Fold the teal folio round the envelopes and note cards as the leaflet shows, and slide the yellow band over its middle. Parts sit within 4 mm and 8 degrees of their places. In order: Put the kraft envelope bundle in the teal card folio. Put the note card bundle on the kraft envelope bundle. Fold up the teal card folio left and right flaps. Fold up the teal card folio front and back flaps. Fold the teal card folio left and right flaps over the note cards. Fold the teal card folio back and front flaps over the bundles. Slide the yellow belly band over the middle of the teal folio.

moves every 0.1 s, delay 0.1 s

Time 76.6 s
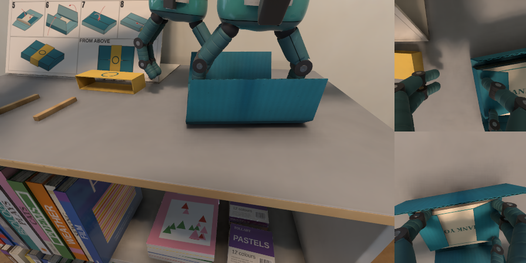C532 R513525313499599514401497511099t500443646i512559646m488559647e588457295 L487523338490599502597511476067t500544642i512459642m488460642e421455321 E511532

L503464509498500495500
Rt500498499 L509466514498500493500
R501503501500501499500t500498499 L521478520499500495500
Rt500498499 L532492525499500498500
Rt500498500 L538500529
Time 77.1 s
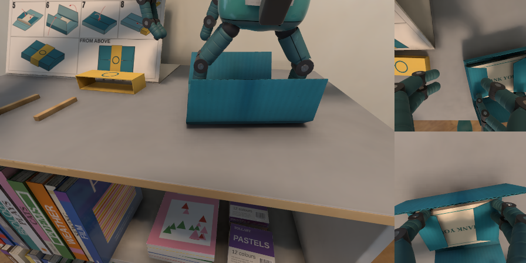C532 R514525313498599514401497510101t500441646i512559647m488559647e588457295 L492507344499600501597501476066t500542641i512459642m488460642e422450320 E511532

Rt500498500 L539503529
R500503501 L536512523
L532522518
L525531511501500499500
L516535505
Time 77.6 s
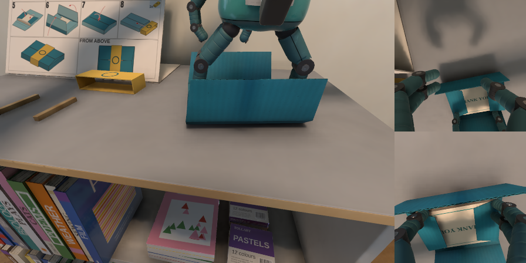C532 R514525313498599514401497510104t500439645i512560647m488559647e588457295 L511511357499600499597501476065t500542641i512459642m488460642e446454323 E511532

L507530502
L502522500
L501511500
hold
hold
